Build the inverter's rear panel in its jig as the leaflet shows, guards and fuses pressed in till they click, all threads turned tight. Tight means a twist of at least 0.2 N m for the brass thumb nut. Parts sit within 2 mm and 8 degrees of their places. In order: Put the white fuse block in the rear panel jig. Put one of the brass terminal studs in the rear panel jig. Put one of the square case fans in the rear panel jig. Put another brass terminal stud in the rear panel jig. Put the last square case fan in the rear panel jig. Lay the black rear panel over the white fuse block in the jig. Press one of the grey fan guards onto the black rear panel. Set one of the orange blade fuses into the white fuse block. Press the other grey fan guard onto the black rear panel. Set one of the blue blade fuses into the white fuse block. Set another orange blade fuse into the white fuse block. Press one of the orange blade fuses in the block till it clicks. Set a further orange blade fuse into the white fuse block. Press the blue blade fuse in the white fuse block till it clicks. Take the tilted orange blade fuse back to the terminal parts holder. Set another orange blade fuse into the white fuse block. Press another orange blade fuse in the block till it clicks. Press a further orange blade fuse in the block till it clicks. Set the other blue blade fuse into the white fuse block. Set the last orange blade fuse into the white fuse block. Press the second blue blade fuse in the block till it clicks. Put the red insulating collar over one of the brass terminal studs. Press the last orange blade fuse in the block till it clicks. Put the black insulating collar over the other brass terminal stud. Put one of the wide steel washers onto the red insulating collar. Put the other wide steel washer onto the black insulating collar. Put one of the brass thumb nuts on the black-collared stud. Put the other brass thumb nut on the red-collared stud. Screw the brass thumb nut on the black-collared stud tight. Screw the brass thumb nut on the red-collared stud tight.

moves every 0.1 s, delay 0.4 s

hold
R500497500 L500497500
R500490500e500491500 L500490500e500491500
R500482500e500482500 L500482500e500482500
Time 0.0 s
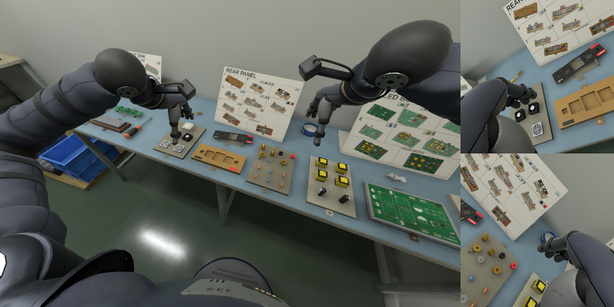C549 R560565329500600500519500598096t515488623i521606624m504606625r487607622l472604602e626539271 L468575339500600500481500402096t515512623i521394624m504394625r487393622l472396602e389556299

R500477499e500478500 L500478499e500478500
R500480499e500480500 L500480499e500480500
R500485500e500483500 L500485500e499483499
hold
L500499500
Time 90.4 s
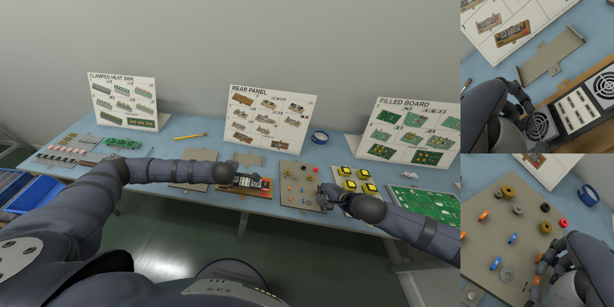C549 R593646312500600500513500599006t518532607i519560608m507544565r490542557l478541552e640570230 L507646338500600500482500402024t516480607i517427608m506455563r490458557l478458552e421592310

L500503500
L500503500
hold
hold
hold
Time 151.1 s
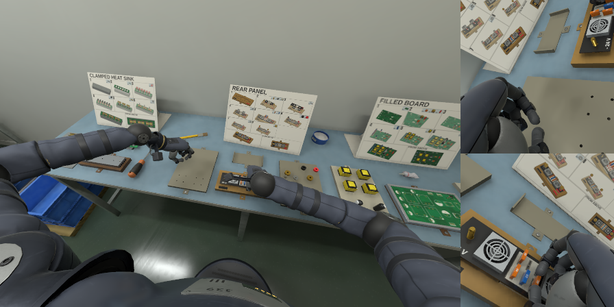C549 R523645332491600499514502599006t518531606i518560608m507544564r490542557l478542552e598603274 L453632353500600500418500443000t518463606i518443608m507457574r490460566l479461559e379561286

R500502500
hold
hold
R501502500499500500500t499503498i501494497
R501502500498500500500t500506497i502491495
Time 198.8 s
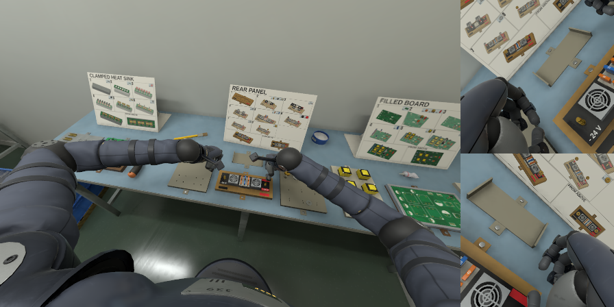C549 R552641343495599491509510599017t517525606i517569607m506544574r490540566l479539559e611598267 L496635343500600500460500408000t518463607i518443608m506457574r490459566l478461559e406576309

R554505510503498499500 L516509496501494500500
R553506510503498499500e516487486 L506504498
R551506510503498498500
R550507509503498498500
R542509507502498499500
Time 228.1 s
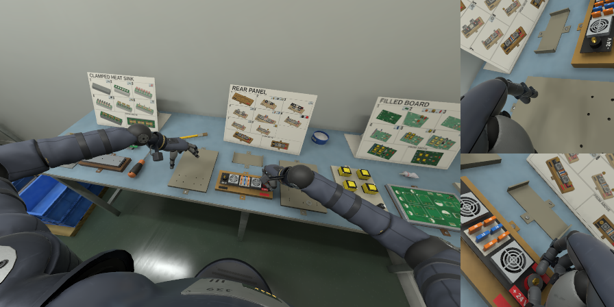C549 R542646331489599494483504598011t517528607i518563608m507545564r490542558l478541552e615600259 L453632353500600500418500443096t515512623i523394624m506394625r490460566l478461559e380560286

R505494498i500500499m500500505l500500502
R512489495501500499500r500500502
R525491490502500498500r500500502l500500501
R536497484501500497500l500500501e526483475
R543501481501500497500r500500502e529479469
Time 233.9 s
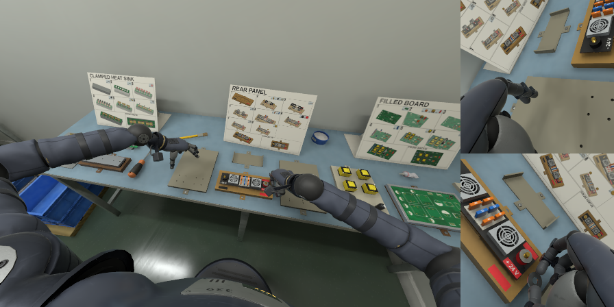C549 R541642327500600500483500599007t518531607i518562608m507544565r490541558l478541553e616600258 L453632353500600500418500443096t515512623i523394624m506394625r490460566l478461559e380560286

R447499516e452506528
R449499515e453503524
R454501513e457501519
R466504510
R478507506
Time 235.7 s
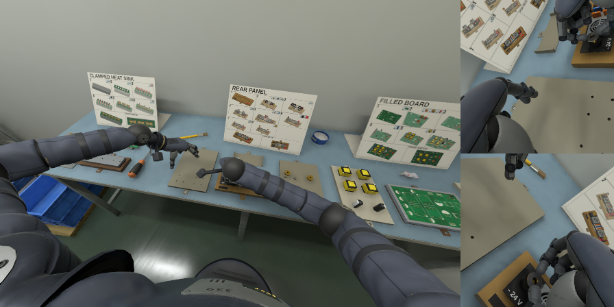C549 R498644340500600500483500599007t518531607i518562608m507544565r490541558l478541553e576607281 L453633353500600500418500443096t515512623i523394624m506394625r490460566l478461559e380560286

R500503500
hold
hold
hold
Rt500501499i500497499
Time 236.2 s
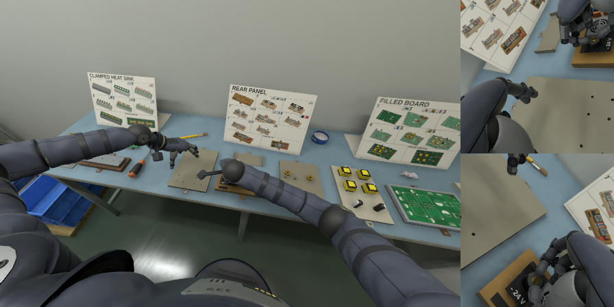C549 R499646340500600500483500599007t518531607i518562608m507544565r490541558l478541553e576608280 L453633353500600500418500443096t515512623i523394624m506394625r490460566l478461559e380560286

Rt500499500i500499500
Rt500498500i500502500
Rt500497500i500503500
Rt499494501i499508500m500500502r500500502l500499501
Rt499496500m500499505r500498503l500499504
Rm500500506r500498503l500499503
Rm500500506r500498503l500500503
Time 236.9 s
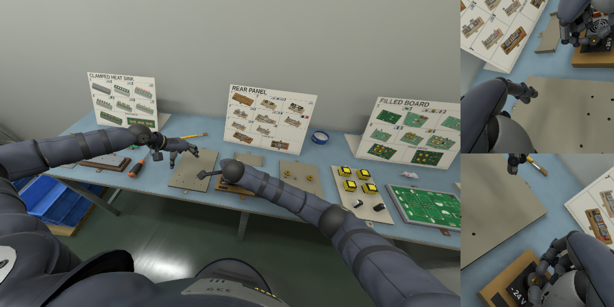C549 R499646340500600500483500599009t518529607i518562608m507544565r490541558l478541553e576608280 L453633353500600500418500443096t515512623i523394624m506394625r490460566l478461559e380560286

R503496499r500500502
R509488498500499500500m499500503r500500502l500500502
R522483497500497500500r500500502
R537483495500494500500m500500501r500500502
R549487494500493500500l501500501e549489488
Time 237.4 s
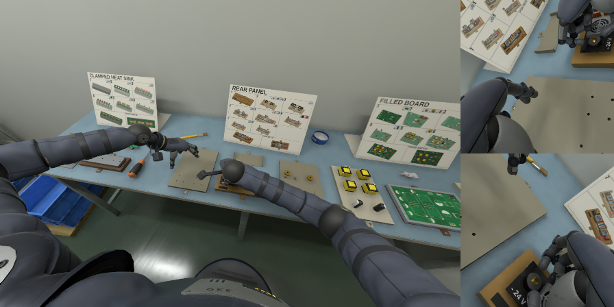C549 R499645339500600500483500599016t517525607i517569608m507544573r490539562l478540557e576608280 L453633353500600500418500443096t515512623i523394624m506394625r490460566l478461559e380560286

R554489493500493500500r500501501e553486483
R555491492499492500500r500501501e552485478
R555492493499492500500r500501501l500499501e550483474
R556493493500492500500e548480471
R556493493500492500500
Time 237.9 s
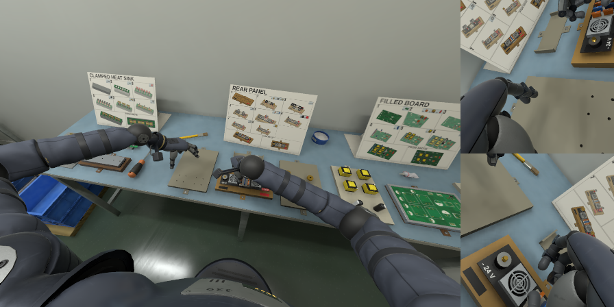C549 R516638337500600501475499597017t517525607i517569608m506544574r490539565l478540558e596603275 L453633353500600500418500443096t515512623i523394624m506394625r490460566l478461559e380560286

R556494492499492500500
R556495493499493500500
R556496493500493500500
R556497493500492500500
R555497493500492500500
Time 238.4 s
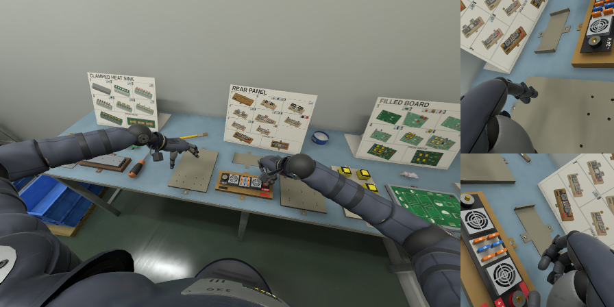C549 R549634333500600500459500591017t517525607i517569608m506544574r490540566l478539559e621592260 L453633353500600500418500443096t515512623i523394624m506394625r490460566l478461559e379560286

R553498493500493500500
R545500494500494500500
R534502495500495500500
R520503497
R508502499499499500500
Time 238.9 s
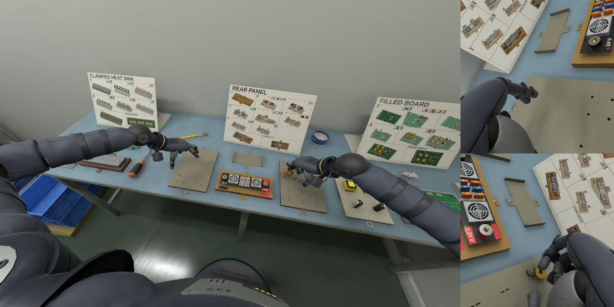C549 R576632330500600501448500586017t517525607i517569608m506544574r490540566l478539559e635580242 L453633353500600500418500443096t515512623i523394624m506394625r490460566l478461559e379560286

hold
R500500500
hold
Rt500499501i499501502m500500501
Rt501494508i499508510m499501511
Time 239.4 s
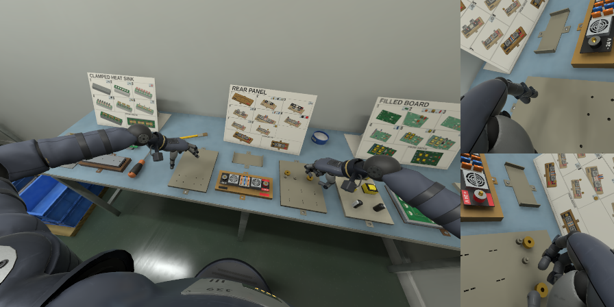C549 R588633328500600500443500582017t517525607i517569608m506544574r490540566l478539559e637577238 L453633353500600500418500443096t515512623i523394624m506394625r490460566l478461559e380560286

Rt501482516i501522516m498513533
Rt500471516i503530513m499544547
Rt501472508i505523506m501557537
Rt498481500i506510500m502547515
Rt498492498i504504499m501524501
hold
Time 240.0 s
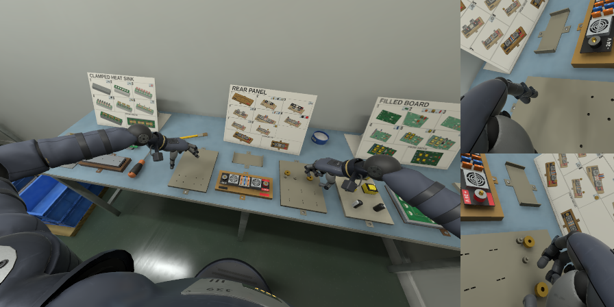C549 R588633328500600500443500582053t518507623i517593625m505557610r490540566l478539559e637576238 L453633353500600500418500443096t515512623i523394624m506394625r490460566l478461559e380560286

Rm500503500
R500500501500499500500t499509501i501492501m500490500
R501499503500498500500t499511501i501488501m500488500
R502499505500497500500t500514501i500488500m500488500
R503501506500497500500t500512500i500490499m500488500
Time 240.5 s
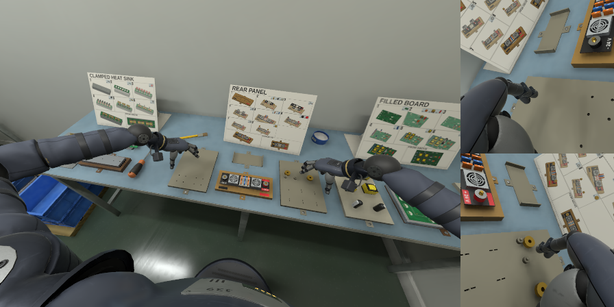C549 R588633328500600500443500582096t516488623i523605625m506605625r490540566l478539559e637576238 L453633353500600500418500443096t515512623i523394624m506394625r490460566l478461559e380560286

R504502505500497500500t500511500i500489500m500488500
R503502505500497500500t500512500i500488500m500488500
R503502505500497500500t500512500i500488500m500488500
R502502505500497500500t500510500i500489500m500489500
R503503506500498500500t500508500i500495500m500495500
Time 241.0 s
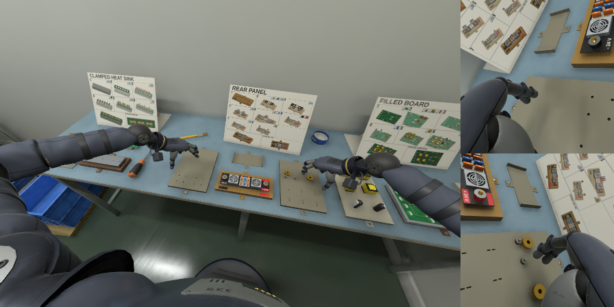C549 R589633330500600500439500580064t515507625i524586625m506586625r490540566l478539559e636577240 L453633353500600500418500443096t515512623i523394624m506394625r490460566l478461559e380560286

R502503506500498500500t500502500i500496500m500497500
R503503505500497500500t500499500i500499500
R503503505501497500500t500503499i500497499m500496499r500500499l501500499
R503503505501497500500t500502500i500499500m500499500r500500501l501500500
R503504505500497500500t500504500i500498500m500499500r500500499
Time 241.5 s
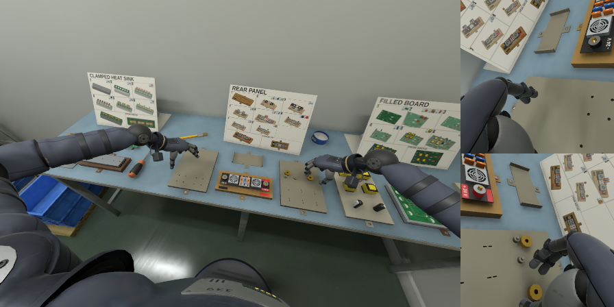C549 R591634333500600500436500577037t515521625i524573625m506573625r490540566l478539559e635579242 L453633353500600500418500443096t515512623i523394624m506394625r490460566l478461559e380560286

R502504505500497500500t500500501i500501500m500501500r500500501
R502504506500497500500t500499500i500501500
R503504506500497500500t500499500e498499507
R503504505500497500500
R503504505500497500500
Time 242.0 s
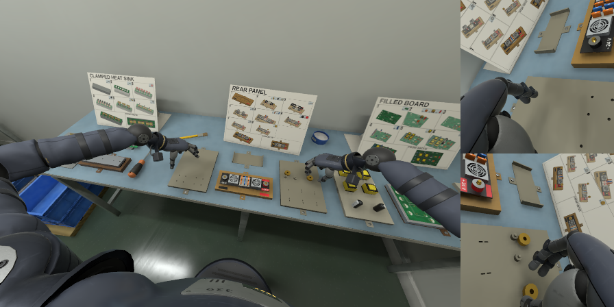C549 R592636336500600500432500573032t515523624i524570625m506571625r490540566l479539559e634580245 L453633353500600500418500443096t515512623i523394624m506394625r490460566l478461559e380560286

R502505505500497500500
R503505505
R502506505500498500500
R502506505500497500500
R502507504500497500500
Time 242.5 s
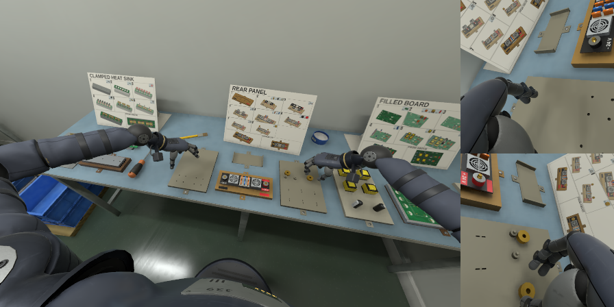C549 R594639339500600500428500569034t515522625i524571625m506571625r490540566l479539559e632581248 L453633353500600500418500443096t515512623i523394624m506394625r490460566l478461559e380560286

R502507504500498500500
R502508503
R501506501500499499500
R500503500
hold
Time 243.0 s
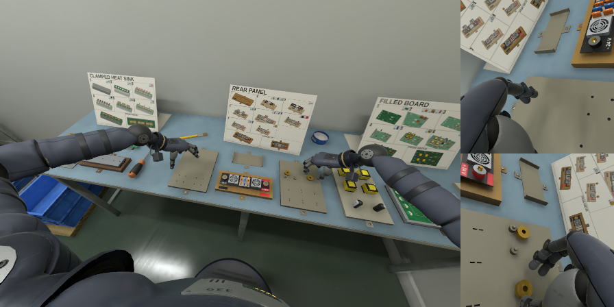C549 R595642341500600500425500566034t515522625i524571625m506571625r490540566l479539559e630583251 L453633353500600500418500443096t515512623i523394624m506394625r490460566l478461559e380560286

hold
R500503500
R500507500
R500510500
R500510500
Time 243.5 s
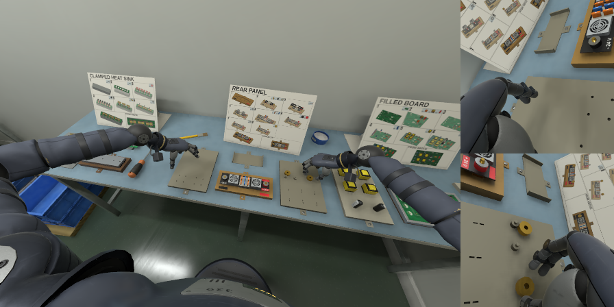C549 R595644342500600500424500565034t515522625i524571625m506571625r490540566l479539559e630584252 L453633353500600500418500443096t515512623i523394624m506394625r490460566l478461559e380560286

R500508500
R500505499
hold
R500501500
Rt500505500i500497500m500497500
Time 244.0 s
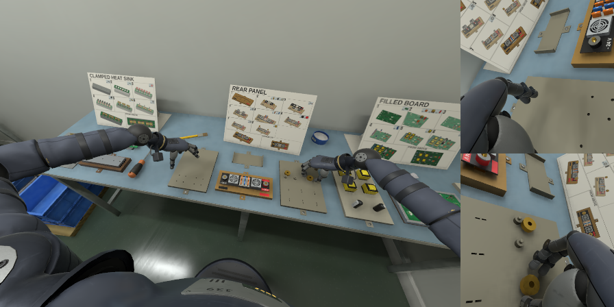C549 R595649342500600500424500565034t515522625i524571625m506571625r490540566l479539559e629586252 L453633353500600500418500443096t515512623i523394624m506394625r490460566l478461559e380560286

R500500500t500506500i500496500m500496500
Ri500496500m500496500
Rt500505499i500496500m500496500
Rt500505499i500496500m500496500
Rt500504500i500496500m500496500
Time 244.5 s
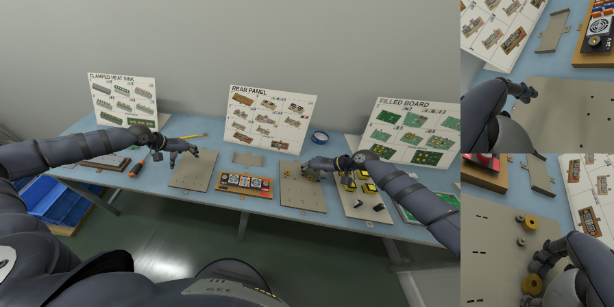C549 R595649342500600500424500565028t515525625i524569625m506569625r490540566l479539559e629586252 L453633353500600500418500443096t515512623i523394624m506394625r490460566l478461559e380560286

Rt500499500i499500500m501500500
Rt500504499i499498499m500499499r500500499
Rt501509498i499497499m500497499r500500497l500500498
Rt501511497i500495499m500496499l500500497
R500499500m500496499r500500497
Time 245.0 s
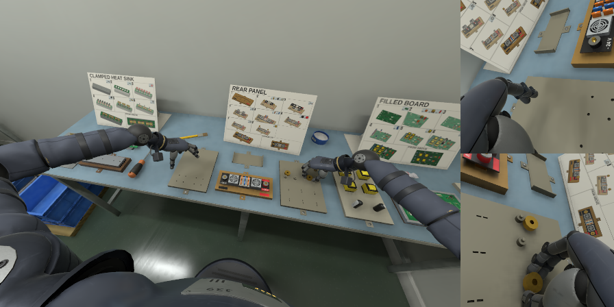C549 R595649342500600500424500565021t515528625i524565626m506565625r490540566l479539559e629586252 L453633353500600500418500443096t515512623i523394624m506394625r490460566l478461559e380560286

R500497500t501510497i500493498m500495498r500500497l501500497
R500494500i499493498m500494498r500500497
R500488500r500500497l501501498
R500484500r500500497l500500498
R500488500
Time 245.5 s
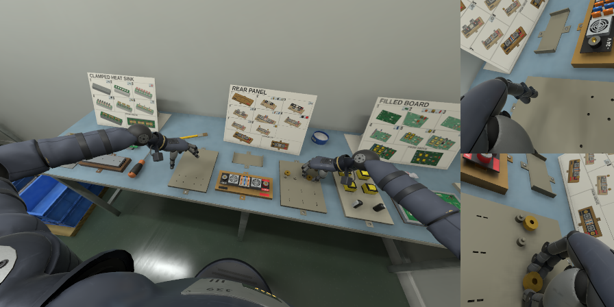C549 R595649342500600500424500565019t515531624i524565625m506565625r490540562l479539556e629586252 L453633353500600500418500443096t515512623i523394624m506394625r490460566l478461559e380560286

Rt501511497r500501498l500500498
hold
hold
R490496500500496500500r499501499l500501499
R478491499500492500500
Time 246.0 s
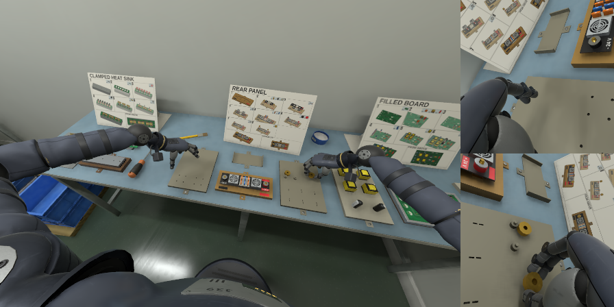C549 R595644342500600500424500565019t515530624i524565625m506564625r491540558l479540552e630584252 L453633353500600500418500443096t515512623i523394624m506394625r490460566l478461559e380560286

R465490499500489500500
R457492499500486500500r500501499l500501499
R450493499500483500500e488503521
R448494499500483500500e485503524
R448495499500483500500e482504525
R448496499500482501500e478505526
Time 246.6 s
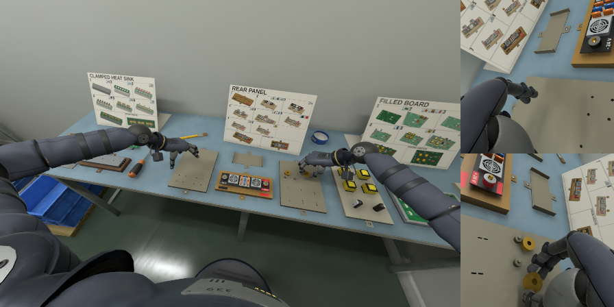C549 R584641341500600500416500555019t515530624i524565625m506564625r490541557l478541552e627585257 L453633353500600500418500443096t515512623i523394624m506394625r490460566l478461559e380560287

R447496498500482501500
R447497498500483500500
R448497499500483500500
R448496499500482500500
R447498498500482500500
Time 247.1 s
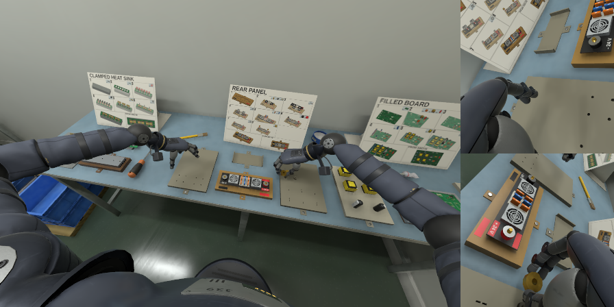C549 R556638341500600500403500525019t515530624i524565625m506564625r490542556l478542551e617587270 L453633353500600500418500443096t515512623i523394624m506394625r490460566l478461559e380560286

R447498499500483500500
R448498499500483500500e459497526
R448499498500483501500e457495525
R451500499500483501500
R455501499500485500500
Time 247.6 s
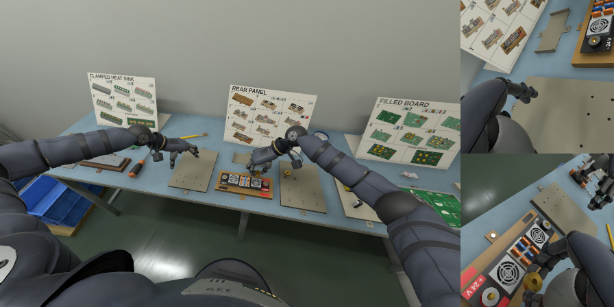C549 R528637340500600500400500492019t515530624i524565625m506564625r490542556l478542551e598589285 L453633353500600500418500443096t515512623i523394624m506394625r490460566l478461559e380560286

R466503499501489500500
R477505499501492500500
R489504499500496500500
hold
hold
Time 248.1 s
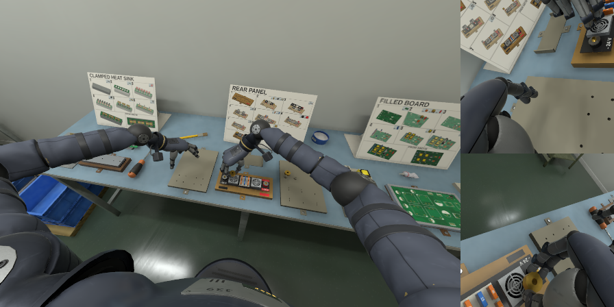C549 R501637339500600500408500462019t515530624i524565625m506564625r490542556l478542551e576587295 L453633353500600500418500443096t515512623i523394624m506394625r490460566l478461559e380560286

hold
hold
hold
hold
R500501500
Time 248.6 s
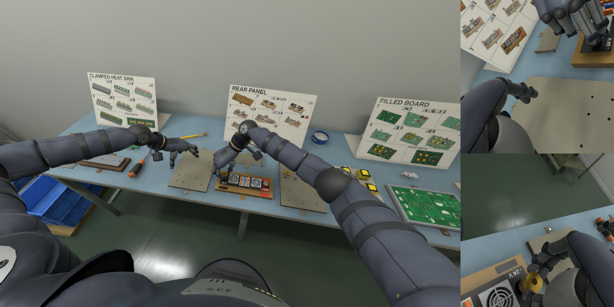C549 R498638339500600500409500458019t515530624i524565625m506564625r490542556l478542551e572587295 L453633353500600500418500443096t515512623i523394624m506394625r490460566l478461559e380560286

R501502500
R500503500
R500503500
R500503500
hold
R500501500
hold
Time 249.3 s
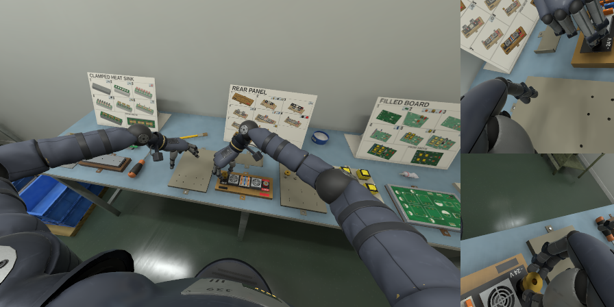C549 R498639339500600500409500458019t515530624i524565625m506564625r490542556l478542551e571587295 L453633353500600500418500443096t515512623i523394624m506394625r490460566l478461559e380560286

hold
R500500500500510500500t502512497r500501499
R500500500500521500500t502513497m499494498
R501500499500534500500t502514496
R501500499500543500500i499493498e534508486
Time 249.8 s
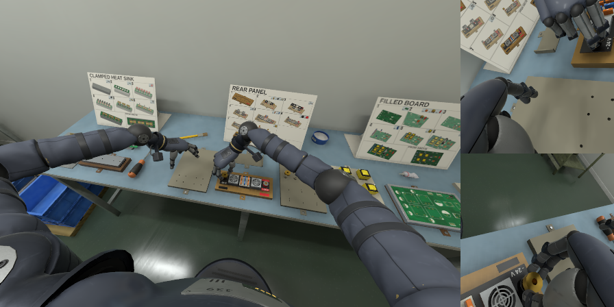C549 R498640339500600500409500458019t515530624i524565625m506564625r490542556l478542551e571588295 L453633353500600500418500443096t515512623i523394624m506394625r490460566l478461559e380560286

R501500498500546500500t502513496
R500500498500546500500e519513485
R499500498500547501500
R499500499500547500500
R499500499500547500500
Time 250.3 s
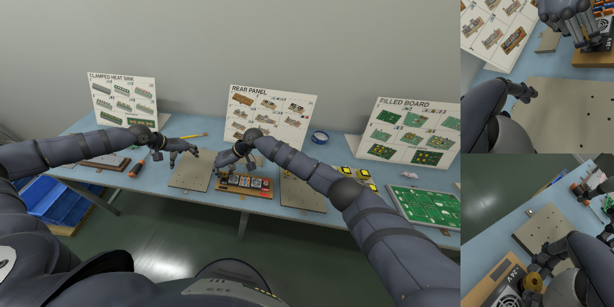C549 R498640339501600500402501520019t515531624i524565625m506564625r490543556l478542551e585592290 L453633353500600500418500443096t515512623i523394624m506394625r490460566l478461559e379560286

R499500499500548500500
R499500499500549500500
R499500500500549499500
R498499500500543499500
R498499499500534499500t502511497i499494499m500495498
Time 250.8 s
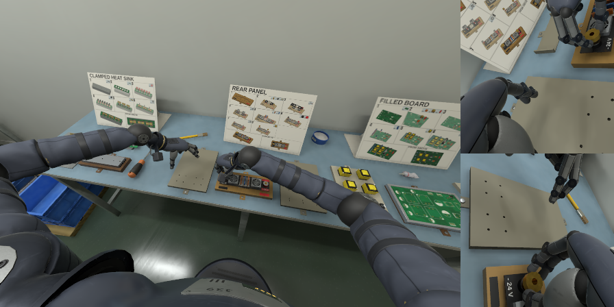C549 R498640339499600500451500587019t515531624i524565625m506564625r490543556l478542551e583602283 L453633353500600500418500443096t515512623i523394624m506394625r490460566l478461559e379560286

R499500499499521499500t501505499i500497499m500498499
R500500499t500499500i500501500m500501500
Rt500498500i500502500m500502500
R501500500500500499500t500497500i500503500m500503500
R500500500t500496500i500504500m500504500
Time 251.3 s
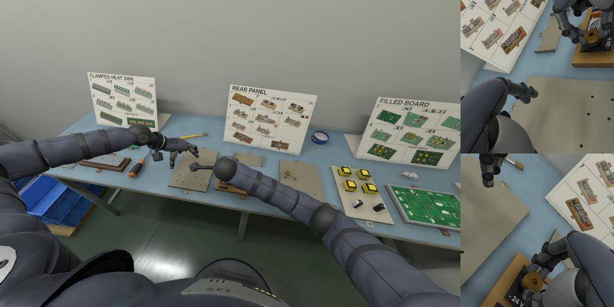C549 R497640339499600501516500599019t515530624i524565625m506564625r490543556l478542551e567609281 L453633353500600500418500443096t515512623i523394624m506394625r490460566l478461559e380560286

Rt500495500i500504500m500505500r500499504l500499503
Rt500496500r500499503
Rr500498506l501498506
Rr500499504l500499504
Rt500499500m501500500l500500503
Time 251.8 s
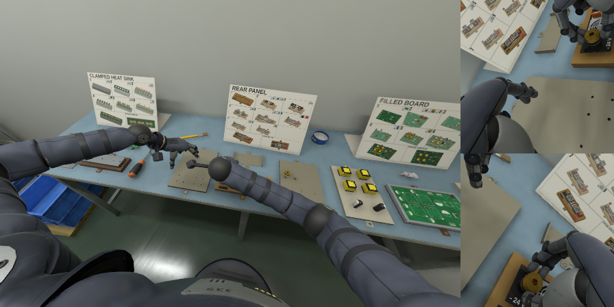C549 R497640339500600500518500598028t515526624i524569625m506569625r490543556l478542551e566609281 L453633353500600500418500443096t515512623i523394624m506394625r490460566l478461559e380560286

R501492500r500500502l500500502
R503483500500499500500r500500502
R516484502500490500500r500500502l501500502e524492504
R533492504500480500500r500500502e548492498
R548499506500472500500e565490490
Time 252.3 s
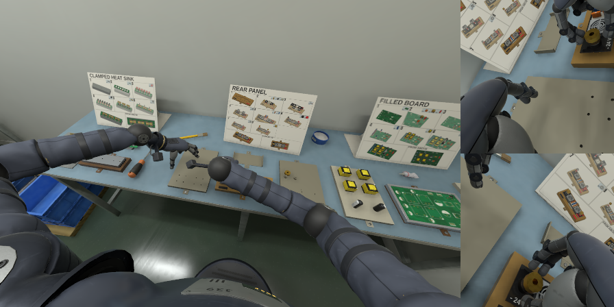C549 R497640339500600500518500598033t515523624i524571625m506571625r490541562l478540557e566608281 L453633353500600500418500443096t515512623i523394624m506394625r490460566l478461559e380560286

R556502507499467500500l500499501
R558502507499465500500r500500501
R557503507500464501500
R557505507500464501500
R558505508500465501500
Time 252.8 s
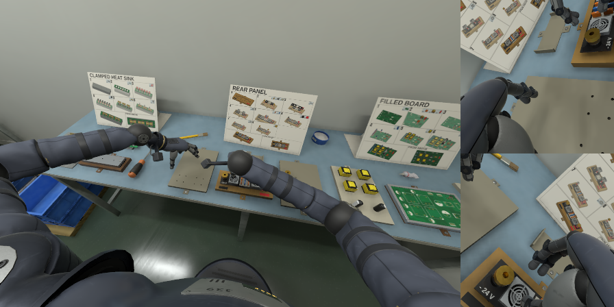C549 R516635341501600500480500598033t515523624i524571625m507571625r490541565l479539559e590603279 L453633353500600500418500443096t515512623i523394624m506394625r490460566l478461559e379560286

R556506508500467501500e532473489
R554506508500468501500
R552508508500469500500
R550510508500469500500
R542511506500473501500
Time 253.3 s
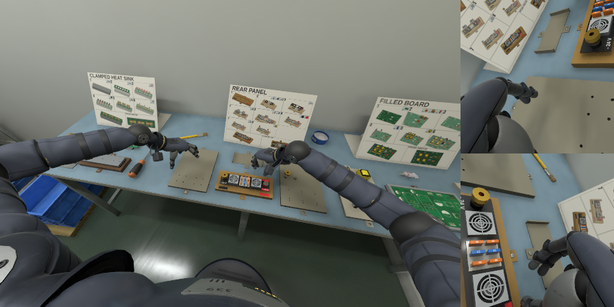C549 R546637345501600500425501566033t515523624i524571625m507571625r490541566l479539560e615590270 L453633353500600500418500443096t515512623i523394624m506394625r490460566l478461559e379560286

R530511504500480501500
R517509502500488500500
R507504501
R501501500
hold
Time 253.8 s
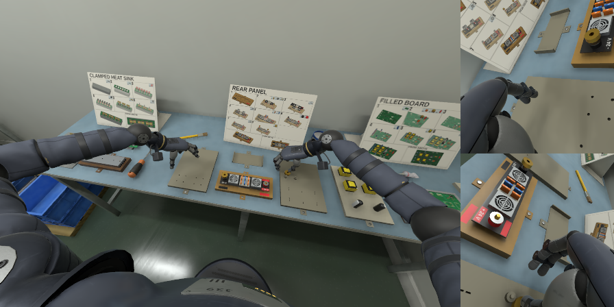C549 R568642348499600500403499525034t515523624i524571625m507571625r490541566l479539560e616587271 L453632353500600500418500443096t515512623i523394624m506394625r490460566l478461559e379560286

Li500502501m500501500
R500502500 L504498498500497500500t500491501i500512501m500510500
R500506500 L511496496500491500500t500489501i500514501m500512500
R500509499 L517495495500487500500t500487501i500512500m500512500
R500510499 L519497494500485500500t500488500i500510500m500512500
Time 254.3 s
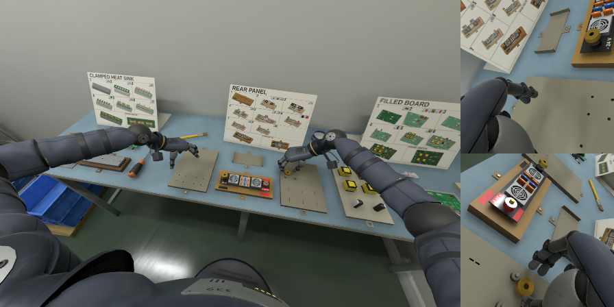C549 R571644349500600500402500518034t515523624i524571625m507571625r490541566l479539560e615587272 L453632353500600500418500443096t515512623i523394624m506394625r490460566l478461559e380560286

R500508500 L520498494500485500500t500487500i500512500m500512500
R500506500i500499500 L520499494500485500500t500488500i500511500m500512500
R500504500t500505500i500495500m500495500 L519499494500484500500t500488500i500511500m500512500e509504512
L519500494500484500500t500490500i500510500m500512500
Ri500495500m500495500 L520500495500485500500t500491500i500505500m500505500
